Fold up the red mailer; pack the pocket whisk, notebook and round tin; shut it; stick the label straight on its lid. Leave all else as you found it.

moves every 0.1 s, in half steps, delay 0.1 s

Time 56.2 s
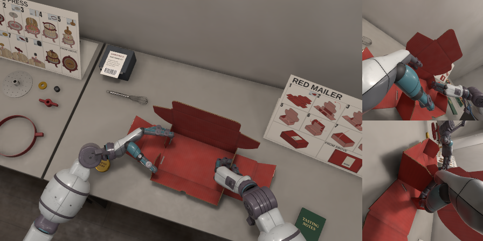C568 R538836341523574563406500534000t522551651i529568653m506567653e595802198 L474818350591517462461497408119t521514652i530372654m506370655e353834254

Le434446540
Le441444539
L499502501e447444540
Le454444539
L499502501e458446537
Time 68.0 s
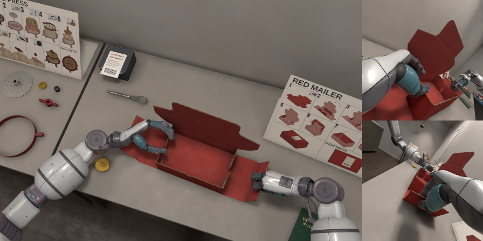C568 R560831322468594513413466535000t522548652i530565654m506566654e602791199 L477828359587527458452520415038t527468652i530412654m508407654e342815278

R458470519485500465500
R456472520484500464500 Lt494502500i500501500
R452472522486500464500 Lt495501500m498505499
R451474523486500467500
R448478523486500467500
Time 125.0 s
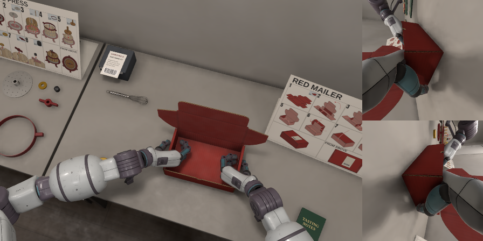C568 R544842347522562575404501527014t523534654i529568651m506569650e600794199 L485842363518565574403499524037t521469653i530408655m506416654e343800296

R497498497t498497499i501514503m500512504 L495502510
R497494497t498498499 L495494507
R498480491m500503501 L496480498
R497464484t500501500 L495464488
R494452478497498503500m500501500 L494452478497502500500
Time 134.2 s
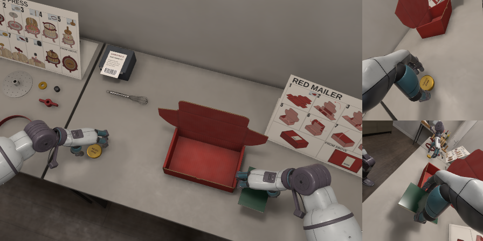C568 R555818318500600500406500533084t521507654i530612655m506612654e610772204 L406839359499600500409499458071t521488653i530396654m506396654e300758277

R406488571500496500500
R405492574501494501500
R411500572e454514590
R421506565501498499500
R438520553
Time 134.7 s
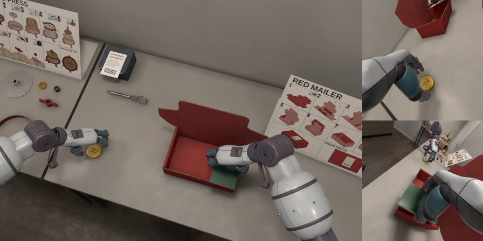C568 R531816337500600499404500529084t521507654i530612655m506612654e599778229 L406839359499600500409499458071t521488653i530396654m506396654e300758277

R452534543503498500500
R472552525
R490566509
R500576500
R501572499e492524491
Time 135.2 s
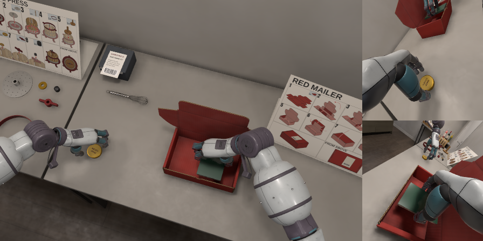C568 R522829345500600500404500528084t521507654i530612655m506612654e590783240 L406839359500600500409499458071t521488653i530396654m506396654e300758277

R500560500
R501544501
R499534499
R499526499t500514500i500491501m500495500 L500500500
R500512500t500505500i500497500m500498500
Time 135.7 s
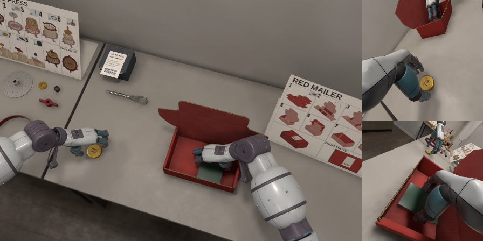C568 R522843345500600500404500528085t521507654i530612655m506612654e588789238 L406839359500600500409500458071t521488653i530396654m506396654e300758277

Rt500499500i500501500m500501500
hold
Ri500501500m500501500
Rt500499500i500501500m500501500
Rt500497500i500503500m500503500
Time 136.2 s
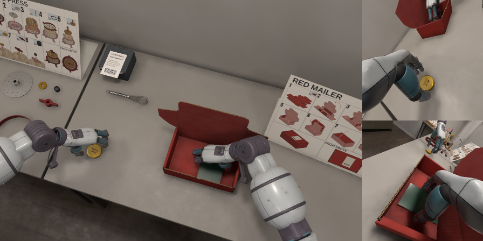C568 R522843345500600500404500528088t521504654i530613655m506614654e588789238 L406839359500600500409500458071t521488653i530396654m506396654e300758277

hold
hold
Rt500498500m500501500
Rt500498500
hold
hold
Rt500499500
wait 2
R500480500
R500456500
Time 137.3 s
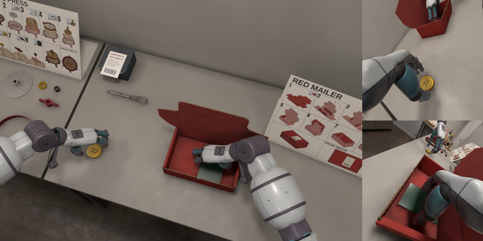C568 R522843345500600500404500528097t521499654i530616655m506616654e588789238 L406839359500600500409500458071t521488653i530396654m506396654e300758277

R501428501
R500412497i500499500m500498500e516462509
R499404484t500503500i500496500m500496500e524458500
R503410473500502500500t500505500i500495500m500495500e528464489
R524440473506502500500t500508500i500492500m500493500e530478470
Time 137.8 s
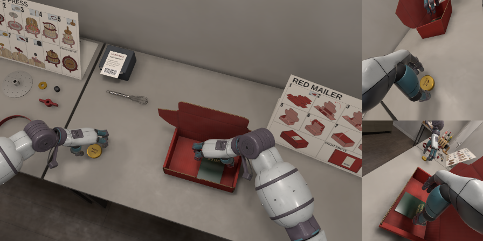C568 R522822343500600501404500529092t521501654i530613655m506614654e592782238 L406839359500600500409500458071t521488653i530396654m506396654e300758276

R549468483514500504500t500509500i500491500m500491500e534490454
R581480489529492506500t500509500i500490500m500489500e541498426
R601474493544484507500t500509500i500490500m500489500e543500407
R604466496549482507500t500509500i500489500m500489500e539500406
R596472497549482507500t500509500i500489500m500489500e529506415
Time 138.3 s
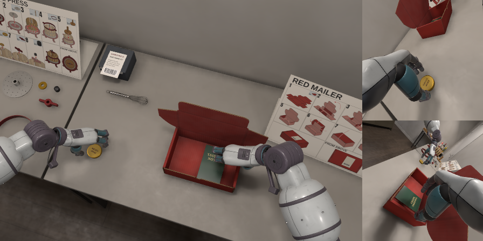C568 R540812340496596526403490521065t521514654i530599655m506599655e602779223 L406839359500600500409500458071t521488653i530396654m506396654e300758276

R591474499548482505500t500509500i500493500m500490500e521510425
R589474501546482507500t500509500i500495500m500495500e512512435
R588478502545482505500t500500499m500499500e506516446
R583478503545480505500t501505499i500492499m500497499e499520460
R573484504545478505500t500502500i500498500m500498500e493526474
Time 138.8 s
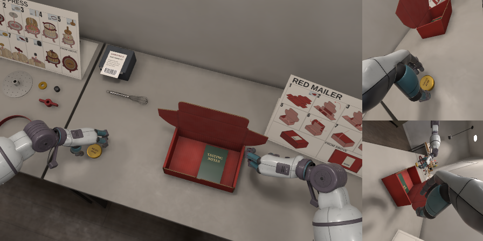C568 R563803341484576562402481497044t521524653i530588655m506589655e606781204 L406839359500600500409500457071t521488653i530396654m506396654e300758276

R562488506544478504500t500504500
R546496510542476502500t500502500i499500500
R533502513541474501500t500509498i500494498m500497499
R518508517540472499500t500502500i500501500m499500500
R509510519536470498500m500501500
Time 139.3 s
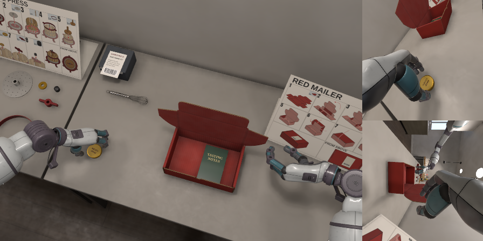C568 R576799343465547581406486468032t522531652i530583654m506585654e603789202 L406839359500600500409500457071t521488653i530396654m506396654e300758276

R503510519533472497500i500504501
R501508516530476497500
R499508511520482498500e488502532
R498506507511490498500
hold
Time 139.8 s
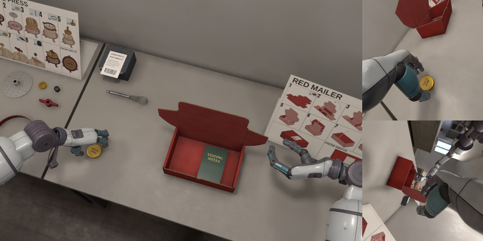C568 R577801347448526581416499446037t521530653i530587655m506587654e597794213 L406839359500600500409499458071t521488653i530396654m506396654e300758277

hold
hold
L500502500
L501508499
L501512499
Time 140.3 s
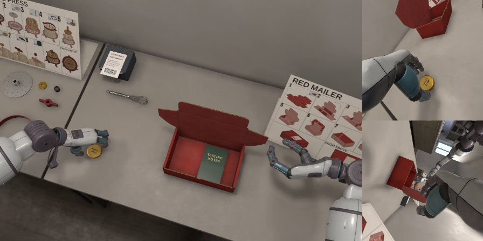C568 R576801347447526581416500446037t521530653i530587655m506587654e597793214 L406839359500600500409500458071t521488653i530396654m506396654e300758277

R500500500500498500500 L502512496
L500510497
L501512499
L500512500e503500503
L500512500e501500501
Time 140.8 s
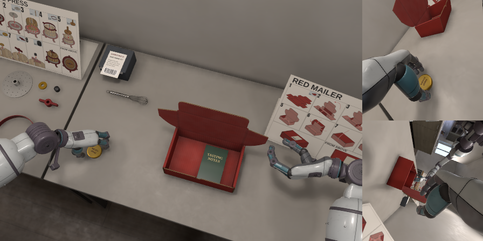C568 R576801347447526581417500445037t521530653i530587655m506587654e597793215 L406843358500600500409499458071t521488653i530396654m506396654e301759277

L501510501e501502501
L501514499
L500510500
L500510500
L500508500
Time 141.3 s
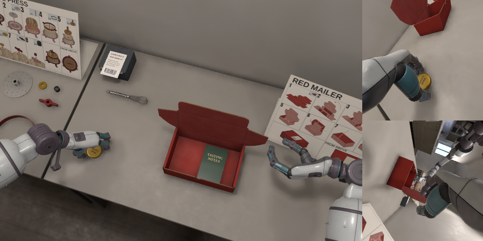C568 R576801347447526581417500445037t521530653i530587655m506587654e597793215 L406845359500600500409500458071t521488653i530396654m506396654e301760277

Li499499500
Lm500499501
L500502500i499499501
hold
L500502500
hold
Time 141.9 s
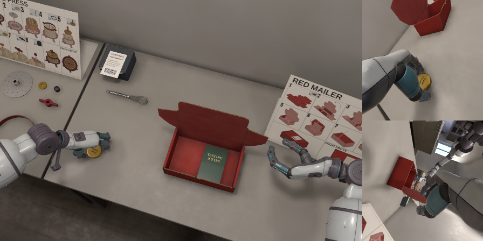C568 R576801347447526581417500445037t521530653i530587655m506587654e597793215 L406845359500600500409500458072t521488653i529396655m506396655e301760277

hold
Lm501498500
Lt500497500i500501499m500502500
Li500499500m500501500
Lt501493500i500502500m500503500
L499502499t501489500i500506500m500505500
Lt501486499i500509499m500506499
Lt500491499
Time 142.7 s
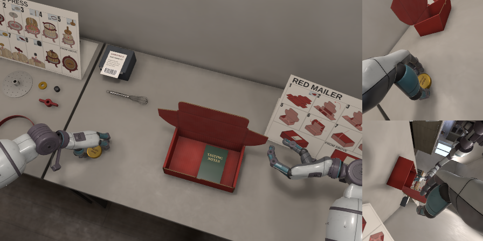C568 R576801347447526581417500445037t521530653i530587655m506587654e597793215 L406845359500600500409500458060t522480653i529399655m506399655e301760277

Lt500492499i500506499m500506499
Lt500491499i500508500m500506500
hold
Lt501489499i500509500m500505500
Lt501488498i500509499m500506499
Lt501487498m500506499
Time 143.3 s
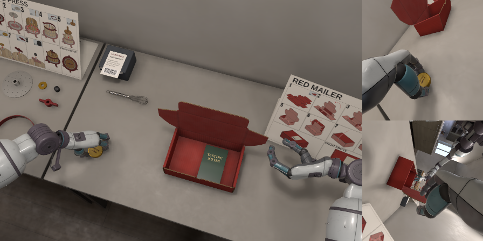C568 R576801347447526581417500445037t521530653i530587655m506587654e597793215 L406845359500600500409500457049t522475653i530404655m506405654e301760277

Li500509499m500506499
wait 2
L500498500
L500490500
L500478500
L500468500
L500456500
L506450497
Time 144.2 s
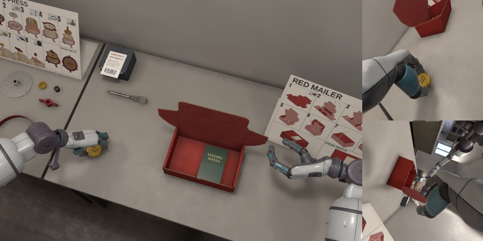C568 R576801347447526581417500445037t521530653i530587655m506587654e597793215 L406841358500600500409500458049t522475653i530405655m506406654e301758277

L539460486500494500500
L578476476500490500500
L598484474500490500500
L600482480500490500500
L606476486500490500500
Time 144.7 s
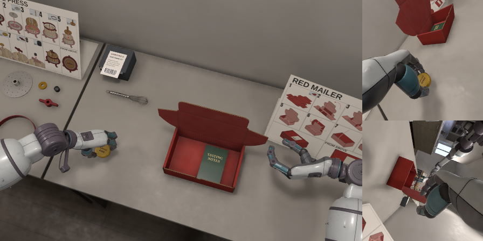C568 R576801347447526581417500445037t521530653i530587655m506587654e597793215 L419832354500600500412500452049t522475653i530405655m506406654e304761280

L612470490500488500500e565560554
L612466496500488500500
L608466500500490500500
L606468499501492499500
L606470499501490499500
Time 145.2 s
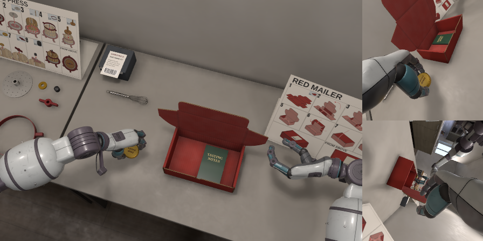C568 R576801347447526581417500445037t521530653i530587655m506587654e597793215 L448824352500600499418499443049t522475653i530405655m506406654e321777294

L608470497500490500500
L612470499501490501500
L610476500501490501500e606528552
L606486499501490501500e604524544
L598500498501492499500e596524532
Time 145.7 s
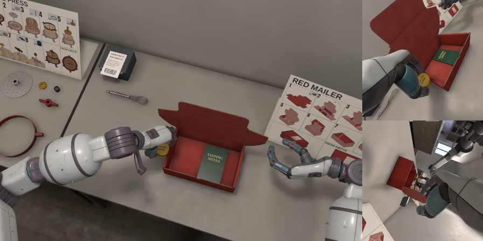C568 R576801347447526581417500445037t521530653i530587655m506587654e597793215 L477817352500600499423499436049t522475653i530405655m506406654e349788308

L588514499501494499500
L567532499501496499500
L545546500
L521562500500498500500
L504568502
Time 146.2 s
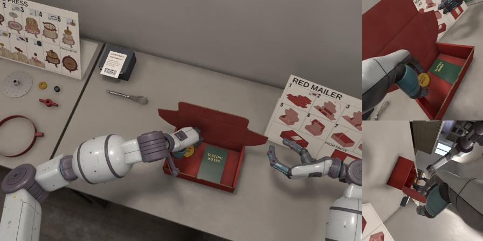C568 R577801347447526581417500445037t521530653i530587655m506587654e596793215 L498822351500600499427499432049t522475653i530405655m506406654e369795313

L499572501t502486498
L499570499e491522481
L499556499
L500542500
L500530500
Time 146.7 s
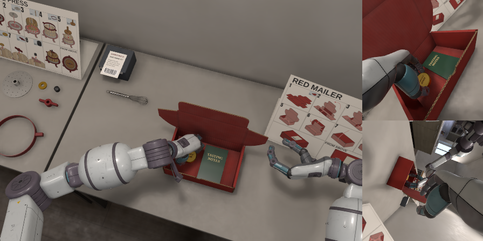C568 R576801347447526581417500445037t521530653i530587655m506587654e597793215 L499839351500600499427499431049t522475653i530405655m506406654e368801308

L500524500t501490498i500507499m500504499
Lt500497500i500502500m500501500
L500504500t500501500i500499500m500499500
hold
Li500499500m500499500
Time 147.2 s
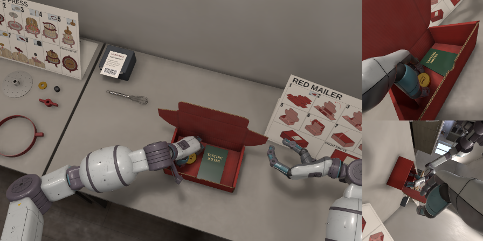C568 R576801347447526581417500445037t521530653i530587655m506587654e597793215 L499844352500600500427500431052t522477653i530404655m506405654e368803307

Lt500501500i500498500m500499500
Lt500503500i500496500m500497500
Lt500504500i500495500m500496500
Lt500503500i500495500m500496500
L500502500t500501500i500495500m500497500
hold
Lm500498500
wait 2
L500480500i500499500
